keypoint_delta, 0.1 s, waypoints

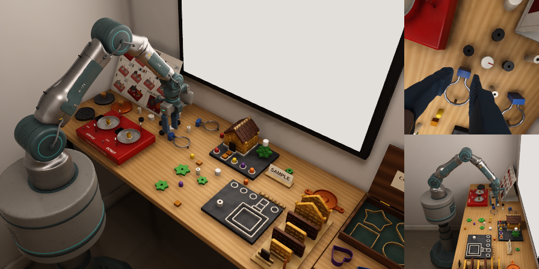R -127 1076 1376, -1 100 -1, 62 1 79, 38. Base. Camera 1139, 0 63 77, 100 0 0

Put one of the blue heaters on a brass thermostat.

R498500499502501500501500500 B501499500
